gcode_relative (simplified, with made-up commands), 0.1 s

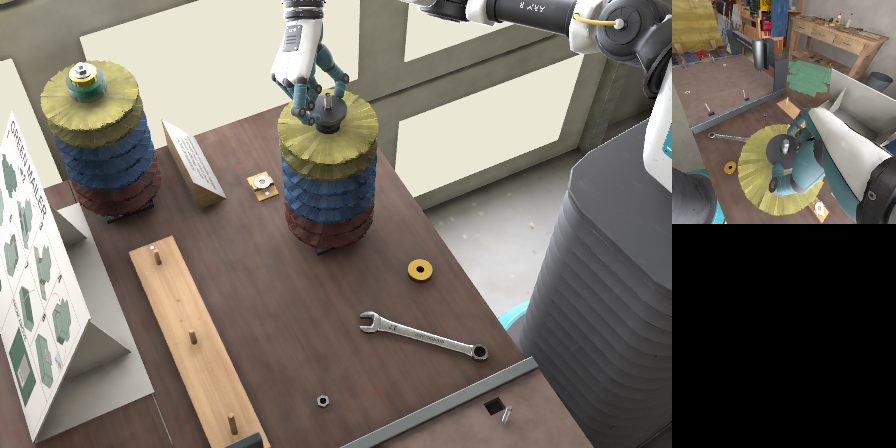R 456 -374 306, -21 45 -87, 90 43 0, 32, tips 16 15 109, 16 79 108, 6 45 63, -10 43 56, -22 42 51. Base. Camera 942 383 1242, -32 -49 -81, -83 55 0

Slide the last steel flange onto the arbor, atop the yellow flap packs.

G91 G1 X-0.3 Y0.1 Z-6.4 A0.0 B0.0 C0.0 S17.0
M100 (thumb) -1.6 -2.1 0.9
M100 (index) -0.3 2.1 1.1
